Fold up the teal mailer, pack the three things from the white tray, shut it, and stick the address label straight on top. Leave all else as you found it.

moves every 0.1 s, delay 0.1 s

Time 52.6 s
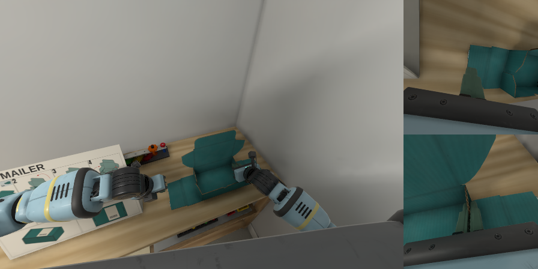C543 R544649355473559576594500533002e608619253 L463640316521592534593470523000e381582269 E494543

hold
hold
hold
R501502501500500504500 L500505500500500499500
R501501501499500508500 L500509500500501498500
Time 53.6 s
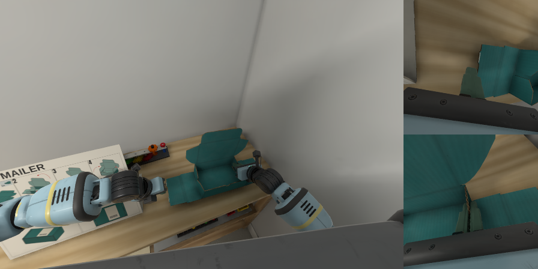C543 R545649355466558574593513533002e607620250 L463644316526591534592466521000e380584266 E494543

R500502501500500502500 L519501507505504486500
R499501500502500496500 L518494506505505483500
R498501500504500491500 L513488505505505483500
R495501499505500489500 L514486505505504486500
R495501499505500489500 L516487506504502490500e500499501
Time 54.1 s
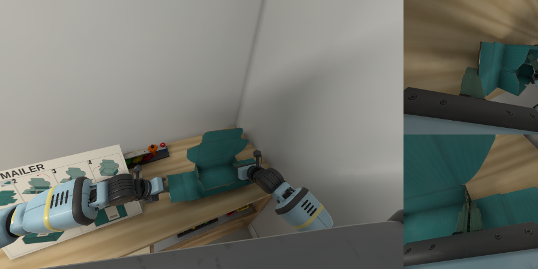C543 R545649356467559574594512533002e606620251 L469643319550578537581443511000e377585261 E494543

L522488507503502492500
L526486509502502493500
L530486510
L531486511
L532488510
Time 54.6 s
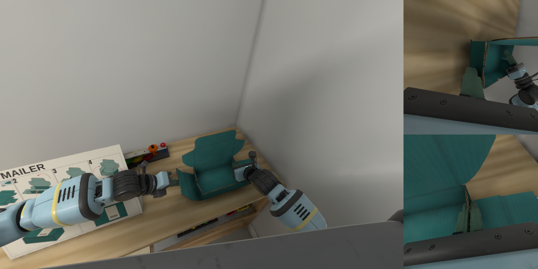C543 R545649355474559576595500532002e603622250 L481636323561569539573432505000e382587265 E494543

L529492509
R500502500501500500500 L518496506500500500500
hold
hold
L500500500
